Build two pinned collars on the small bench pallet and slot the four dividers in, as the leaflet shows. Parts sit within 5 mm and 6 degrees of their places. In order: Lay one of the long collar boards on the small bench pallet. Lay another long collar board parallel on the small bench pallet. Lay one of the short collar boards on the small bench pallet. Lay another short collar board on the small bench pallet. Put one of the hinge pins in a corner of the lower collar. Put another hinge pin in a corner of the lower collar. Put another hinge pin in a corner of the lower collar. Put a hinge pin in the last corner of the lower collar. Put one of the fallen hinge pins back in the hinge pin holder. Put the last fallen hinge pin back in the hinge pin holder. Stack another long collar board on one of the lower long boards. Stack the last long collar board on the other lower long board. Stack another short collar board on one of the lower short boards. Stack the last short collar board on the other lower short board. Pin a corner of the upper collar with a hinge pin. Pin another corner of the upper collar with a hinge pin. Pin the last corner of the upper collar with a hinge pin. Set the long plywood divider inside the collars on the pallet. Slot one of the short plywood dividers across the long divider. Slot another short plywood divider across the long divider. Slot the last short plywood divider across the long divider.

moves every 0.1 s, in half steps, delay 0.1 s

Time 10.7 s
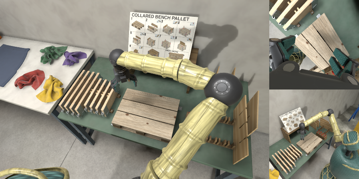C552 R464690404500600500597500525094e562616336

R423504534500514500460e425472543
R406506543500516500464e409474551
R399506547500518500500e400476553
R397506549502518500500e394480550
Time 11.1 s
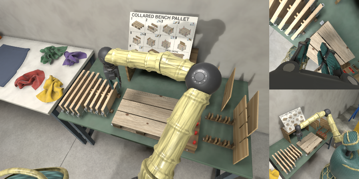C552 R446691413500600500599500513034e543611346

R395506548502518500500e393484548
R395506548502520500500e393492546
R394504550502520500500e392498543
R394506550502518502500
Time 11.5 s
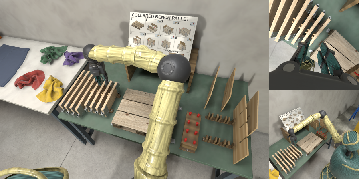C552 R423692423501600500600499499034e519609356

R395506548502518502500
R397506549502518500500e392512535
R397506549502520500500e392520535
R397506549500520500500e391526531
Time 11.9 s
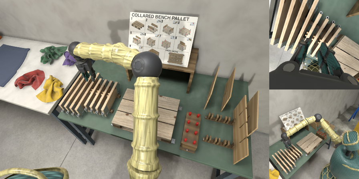C552 R401693434500600500599500486034e495611363

R397506549502518500500e388532526
R394506550502518500500e386536522
R396506551502518502500e385542519
R399506549502516502500e385550517
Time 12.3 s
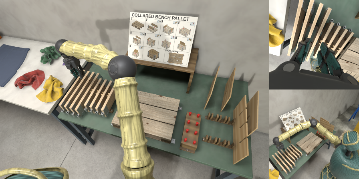C552 R379694444500600499596500472034e470619368

R401506547502512500500e386562515
R413504542502508500500
R431504532
R454502521
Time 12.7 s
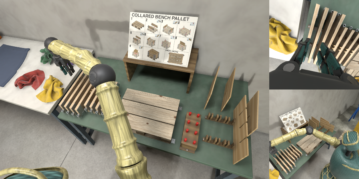C552 R360696452500600499594500467034e448632371

R472500514
R488498510
R495500503
hold
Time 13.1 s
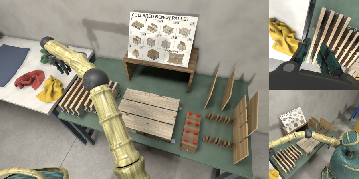C552 R356696454500600500594500467034e442636371

hold
hold
R500510500500500500497
R500524500
R502550500
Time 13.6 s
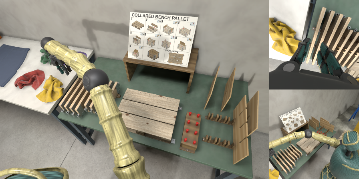C552 R356698454500600500594500467034e442636371

R504570501e513518513
R502588498502502500500e514524518
R503596497e510526519
R503588497e505524513
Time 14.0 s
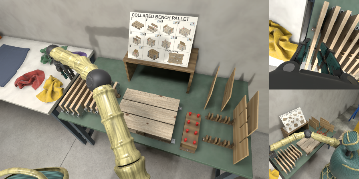C552 R357716454500600500594500466031e445641374

R502570498e504522511
R500560498e501526513
R500554500
R500544500
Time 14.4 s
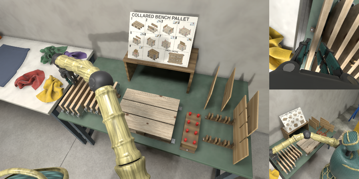C552 R357730454500600500594500466031e445646376

R500534498
R500520498
R500510500
hold
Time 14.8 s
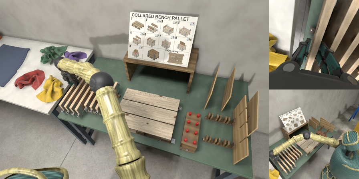C552 R357736454500600501594501466031e445648377

R500500500
R498500500500500500469
hold
hold
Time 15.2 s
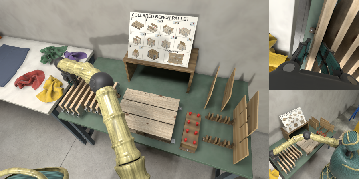C552 R357736454500600500594500466018e445649377

hold
hold
hold
R500486498
R500470498
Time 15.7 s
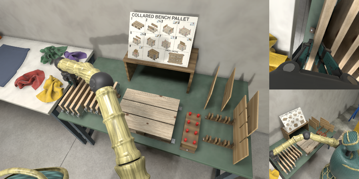C552 R357735454500600501594500466018e445648377

R500442500
R500420500e504474493
R500410500
R502410500
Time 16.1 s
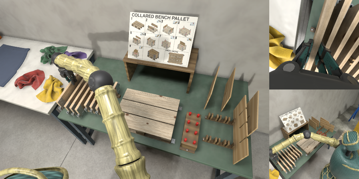C552 R357721454500600501594500466018e445642375

R502410498
R505414497500498500500
R517428496500492500500e518472492
R534446493500488500500
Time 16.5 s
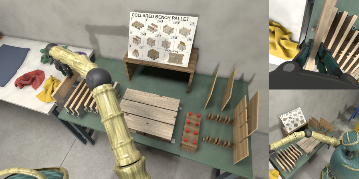C552 R359702453500600501595501470018e447635372

R560470489498480500500
R577486485498474500500
R592494482498468500500e603466505
R603496480498464500500
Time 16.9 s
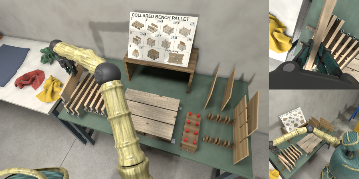C552 R374700451500600501599500487018e464627372

R609496479498462502500
R609496479498464500500
R608496477498464500500e610486494
R605496479498464500500e610494492
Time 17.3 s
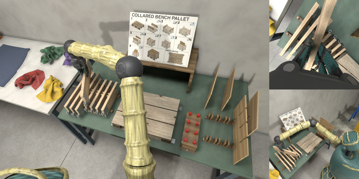C552 R397700447500600502599500515018e489621371

R607496481496462499500e607498489
R607496479496462499500e604500484
R607496479498464500500e603502480
R607496479498464500500e604508476
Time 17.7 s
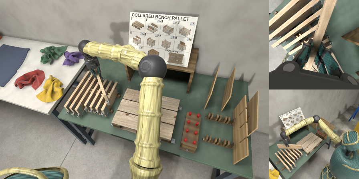C552 R420700442499600501590500543018e513621367

R607496479498464498500e602512476
R607498481498464498500e600516473
R607496481498464500500e597518469
R607496479498464500500e596522466
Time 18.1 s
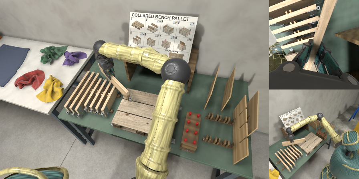C552 R443700438499600501575500566018e535624361

R609496479498462498500e594524464
R609496479498462498500e591526461
R607498479498464500500e587530458
R607498481498464498500e586534456
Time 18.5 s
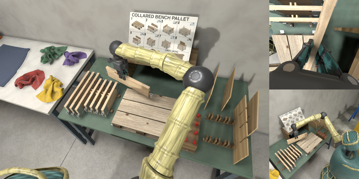C552 R469700434499600501550500587018e555630353

R600496482500468498500
R590496483498474498500
R577500485498484498500
R571510487498492498500
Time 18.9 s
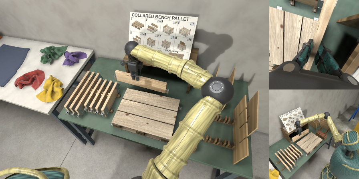C552 R486701431499600500535500594018e570637344

R569532487e552542471
R567554486
R549566491498502500500
R528560494
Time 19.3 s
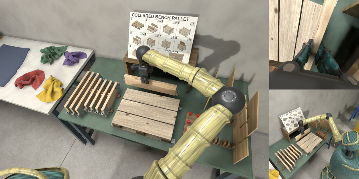C552 R500711428499600500534500594018e580646339

R511542496498500500500
R501526496
R498512498
hold
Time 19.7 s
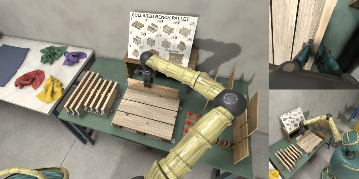C552 R502719428499600499534501594018e581649339

R500498498
R498496498
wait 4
R496494499
hold
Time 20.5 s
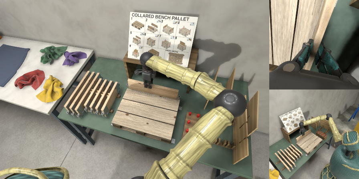C552 R502719428499600499534501594018e581649339

hold
hold
R500494498498500498500
R500492500
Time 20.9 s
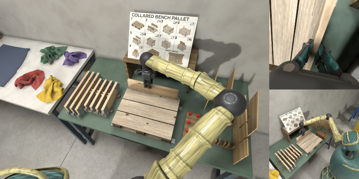C552 R502719428499600499534501594018e581648339

R500492502497500495500
R500492502
R500492502499500496500
hold
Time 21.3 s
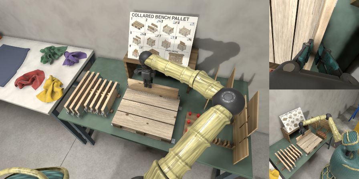C552 R502718428502600497534502594018e580647340

hold
hold
hold
R495498493
R493500486498498498500
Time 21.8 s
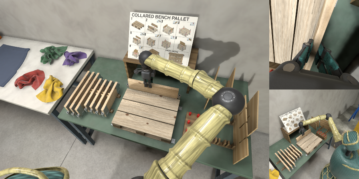C552 R502718428502600497534502594018e580647340

R493504486
R492506488e504510501
R495508493e506512501
R498506498e502504500
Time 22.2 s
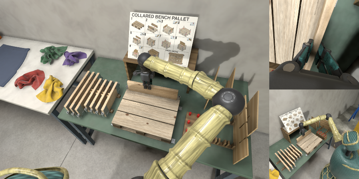C552 R500720426503600497533502594018e580648340

R500502500
R498500500500500500512
hold
R500498498
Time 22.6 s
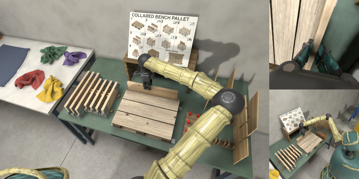C552 R500721426502600497533502594030e580649340

hold
hold
hold
hold
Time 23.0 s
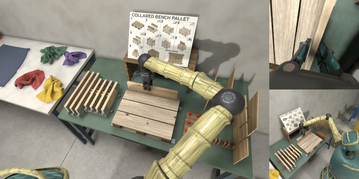C552 R501721426503600497533502594030e580649340

hold
R498488500
R498474500
R498456500
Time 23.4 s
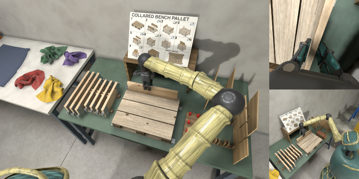C552 R501719426503600497533502594030e580648340

R498444500
R498448500
R498462498
R500478500
